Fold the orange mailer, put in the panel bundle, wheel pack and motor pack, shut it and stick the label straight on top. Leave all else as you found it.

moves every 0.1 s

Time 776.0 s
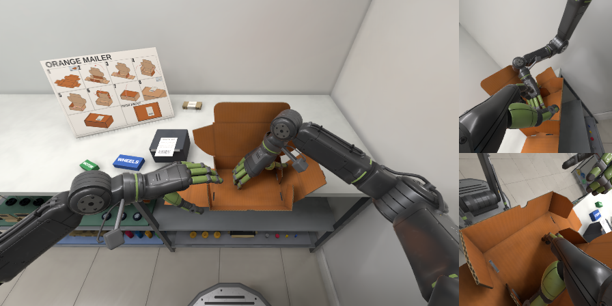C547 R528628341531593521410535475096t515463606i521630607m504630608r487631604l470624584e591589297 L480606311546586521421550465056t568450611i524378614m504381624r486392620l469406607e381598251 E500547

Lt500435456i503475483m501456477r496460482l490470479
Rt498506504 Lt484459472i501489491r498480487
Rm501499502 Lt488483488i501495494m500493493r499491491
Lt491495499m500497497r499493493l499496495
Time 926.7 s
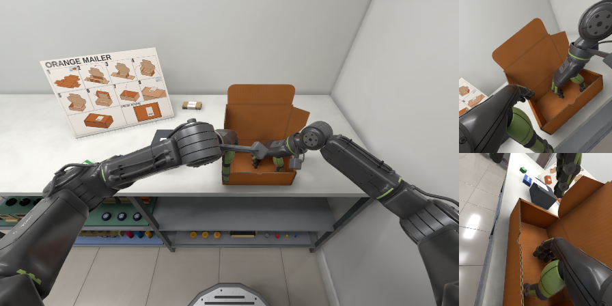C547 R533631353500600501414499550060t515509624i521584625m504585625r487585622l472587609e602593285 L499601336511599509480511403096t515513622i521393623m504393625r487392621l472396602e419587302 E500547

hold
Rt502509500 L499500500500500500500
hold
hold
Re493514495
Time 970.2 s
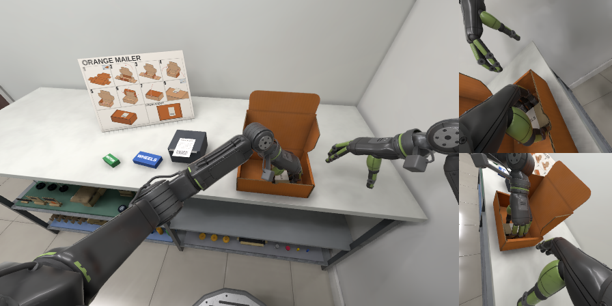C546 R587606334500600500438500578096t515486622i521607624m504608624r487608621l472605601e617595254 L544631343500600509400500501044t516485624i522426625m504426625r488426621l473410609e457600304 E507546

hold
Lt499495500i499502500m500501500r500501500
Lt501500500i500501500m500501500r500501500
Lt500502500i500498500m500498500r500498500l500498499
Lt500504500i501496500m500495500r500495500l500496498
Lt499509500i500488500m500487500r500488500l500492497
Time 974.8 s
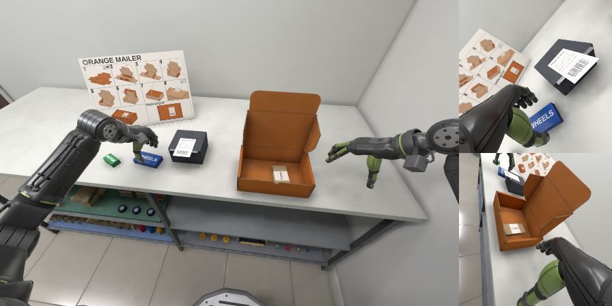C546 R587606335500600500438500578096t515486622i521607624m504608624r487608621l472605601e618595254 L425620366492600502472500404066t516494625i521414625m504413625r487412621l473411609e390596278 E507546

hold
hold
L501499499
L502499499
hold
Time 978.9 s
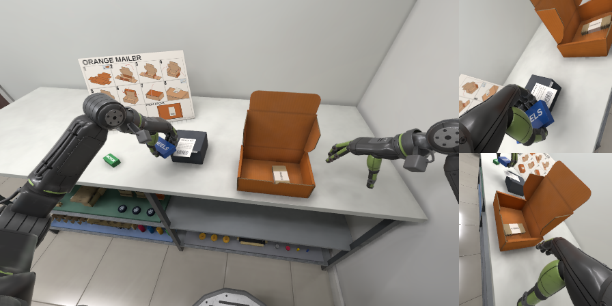C546 R587606334500600500438500578096t515486622i521607624m504608624r487608621l472605601e618595254 L448608358493600506436500424046t515485625i521424626m504424625r487424621l473412609e393594285 E507546

L531500486500518500500
L531500486500517499500
L531499486500517499500
L531499486500518500500
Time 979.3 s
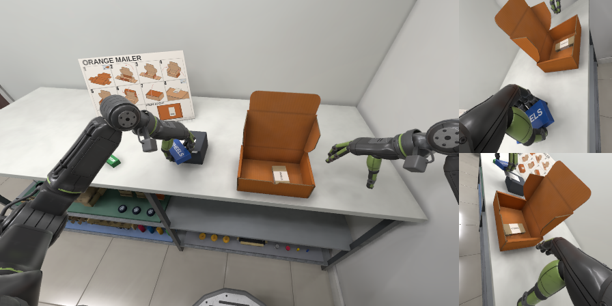C546 R587606334500600500438500578096t515486622i521607624m504608624r487608621l472605601e618595254 L462608352495600507417500444046t515485625i521424626m504424625r487424621l473412609e399596288 E507546

L531499486500518500500
L530500486500517500500
L530500485500518500500
L531499486500518500500
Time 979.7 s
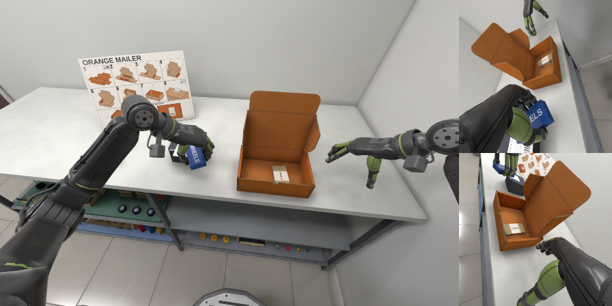C546 R587606334500600500438500578096t515486622i521607624m504608624r487608621l472605601e618595254 L475608346497600508405500468046t515485625i521424626m504424625r487424621l473412609e405597293 E507546

L531499486500517500500
L531499486500517499500
L531500486500517499500
L534499487500514500500
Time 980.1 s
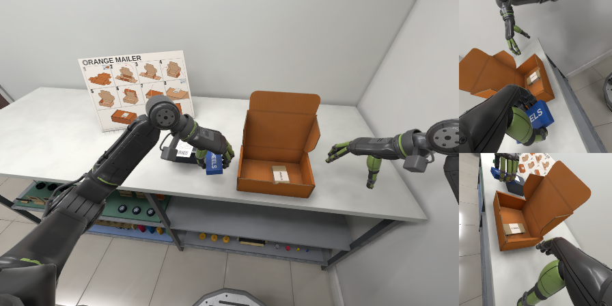C546 R587606334500600500438500578096t515486622i521607624m504608624r487608621l472605601e618595254 L490609340499600509400500493046t515485625i521424626m504424625r487424621l473412609e414598298 E507546

L538499488500511500500
L544499490
L549499493500502500500
L549499502
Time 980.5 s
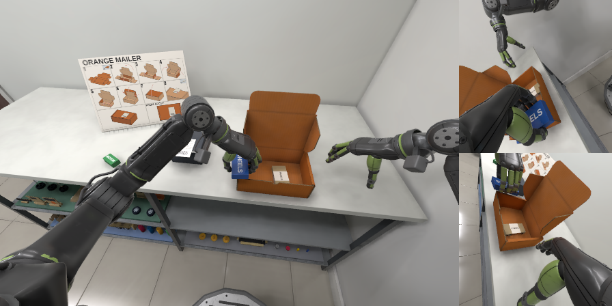C546 R587606334500600500438500578096t515486622i521607624m504608624r487608621l472605601e618595254 L510609337499600508400499501046t515485625i521424626m504424625r487424621l473412609e428598304 E507546

L544503511
L531515514
L517528513
L507538510t499495500i501503500
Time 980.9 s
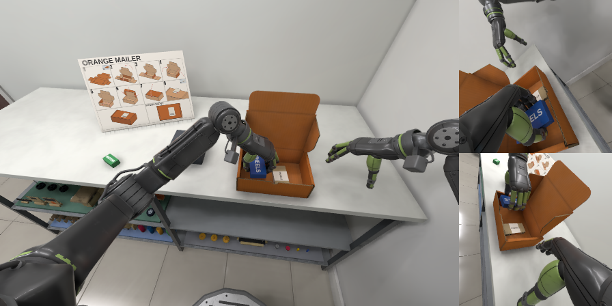C546 R587606334500600500438500578096t515486622i521607624m504608624r487608621l472605601e617595254 L522618343499600508400499501046t515485625i521424626m504424625r487424621l473411609e440598307 E507546

L501541506
L499532503
L498520501
L499509499
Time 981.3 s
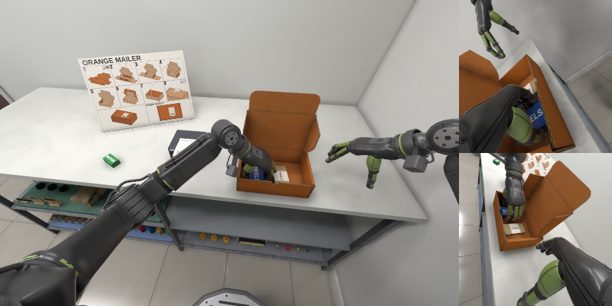C546 R587606334500600500438500578096t515486622i521607624m504608624r487608621l472605601e618595254 L522631345500600508400500501046t515486625i522425626m504424625r487424621l473411609e440603303 E507546

hold
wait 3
L498499499
hold
hold
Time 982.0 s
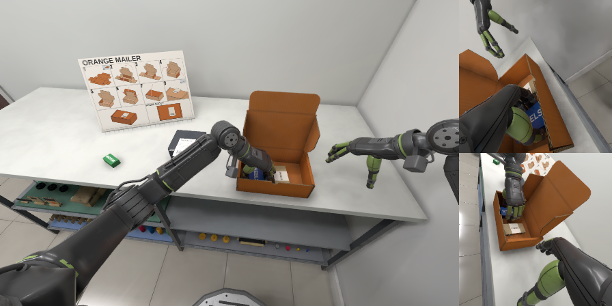C546 R587606334500600500438500578096t515486622i521607624m504608624r487608621l472605601e618595254 L522631345500600509400500501046t515486625i522425626m504424625r487424621l473411609e440603303 E507546

hold
Lt500497500i500501500m500501500r500500501l500499500
Lt499500500i500501500m500501500r500501500l500499500
Lt500502500i500498500m500498500r500498500l500498499
Lt500504500i500495500m500495500r500495499l500497499
Lt500507500i500490500m500492500r500491500l500494498
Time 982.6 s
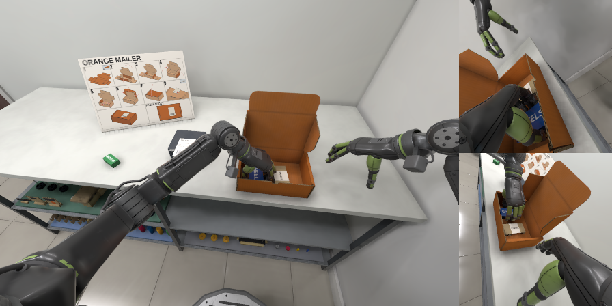C546 R587606334500600500438500578096t515486622i521607624m504608624r487608621l472605601e618595254 L522631345500600509400500501051t515488625i522422626m504422625r487422621l473411609e440603303 E507546

Lt500504500l500495498
Li500496500l500501500
Lt500499500l500504502
L500487498l500505501
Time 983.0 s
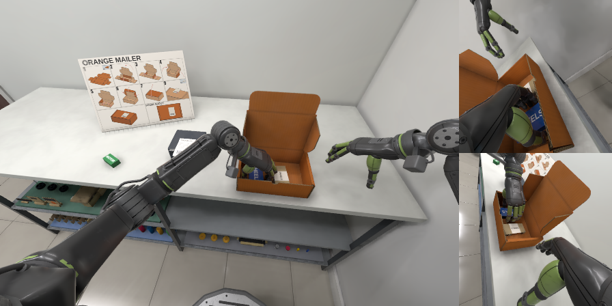C546 R587606334500600500438500578096t515486622i521607624m504608624r487608621l472605601e618595254 L522631345500600509400500501062t515492625i522415626m504416625r487415622l473409608e440603303 E507546

L503466496l500504501
L503454492
L500454488
L487464485
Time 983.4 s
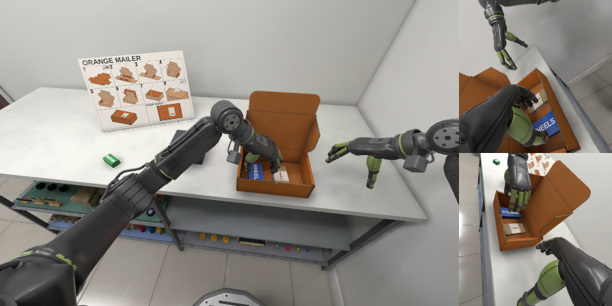C546 R587606334500600500438500578096t515486622i521607624m504608624r487608621l472605601e617595254 L523612341500600509400500501061t514491625i522415626m504416625r487415622l473413609e441597307 E507546

L467480483
L451492487
L446497496
L445499503
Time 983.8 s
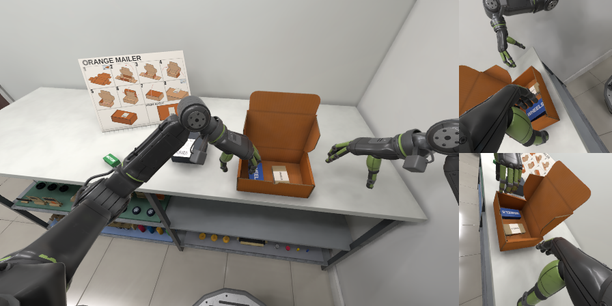C546 R587606334500600500438500578096t515486622i521607624m504608624r487608621l472605601e618595254 L502609337500600509400500501061t515491625i522415626m504416625r487415622l473413609e426598304 E507546

L446500507500497500500e463502485
L446500509500493500500
L447500511499490500500
L447499513499488500500
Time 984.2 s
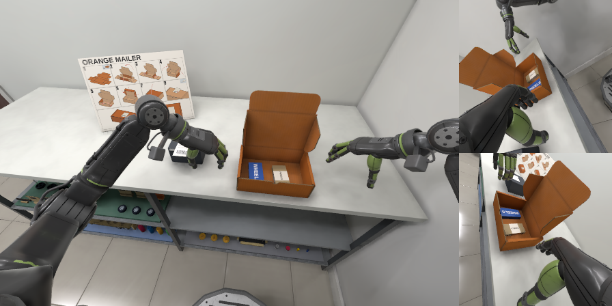C546 R587606334500600500438500578096t515486622i521607624m504608624r487608621l472605601e618595254 L482608341500600509400501492061t514491625i522415626m504416625r487415622l473413609e410598296 E507546

L447500514500486500500
L447500514500486501500
L447499513500486501500
L447499513500486500500
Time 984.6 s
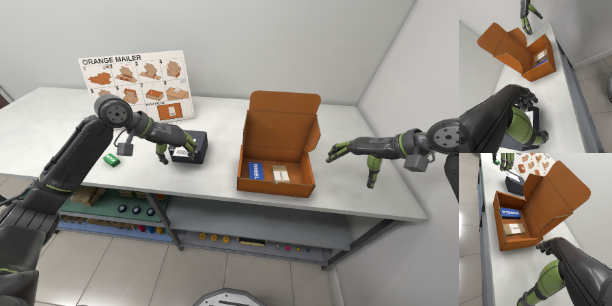C546 R587606334500600500438500578096t515486622i521607624m504608624r487608621l472605601e618595254 L456608348498600508405500468061t514491625i522415626m504416625r487415622l473413609e396595287 E507546

L447499513500486500500
L448500513500486500500
L448502513500486501500
L448504513500487501500
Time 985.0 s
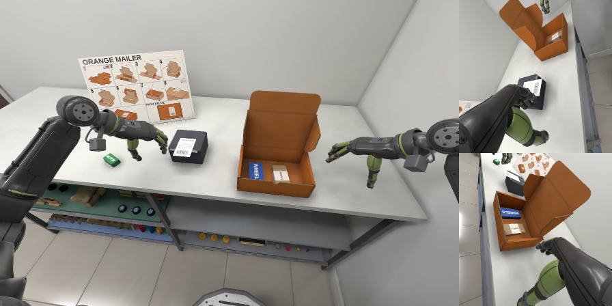C546 R587606335500600500438500578096t515486622i521607624m504608624r487608621l472605601e618595254 L433609354496600507414500449061t514491625i522415626m504416625r487415622l473413609e387591279 E507546

L448507513500487500500
L450510513500487500500
L450512513500486501500
L450513512500486501500
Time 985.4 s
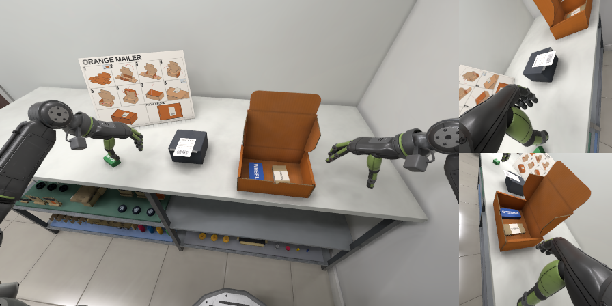C546 R587606335500600500438500578096t515486622i521607624m504608624r487608621l472605601e618595254 L410614360495600506426500432061t514491625i522415626m504416625r487415622l473413609e382588273 E507546

L450513512500487501500
L451513512500487500500
L450512513501486500500
L462509509501490501500
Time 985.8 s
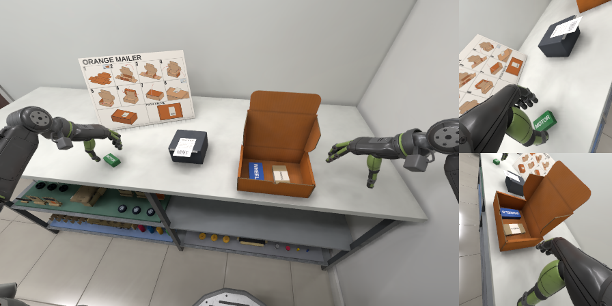C546 R587606335500600500438500578096t515486622i521607624m504608624r487608621l472605601e618595254 L388620366494600505442500419061t514491625i522415626m504416625r487415622l473413609e381587273 E507546

L483504504500495501500
hold
L502498499
hold
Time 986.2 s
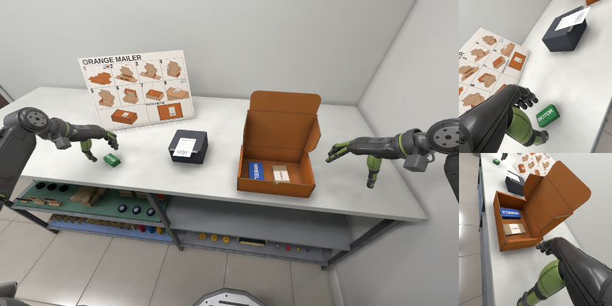C546 R587606335500600500438500578096t515486622i521607624m504608624r487608621l472605601e618595254 L386620366493600505443500417061t514491625i522415626m504416625r487415622l473413609e382587273 E507546

hold
hold
L502499499
hold
hold
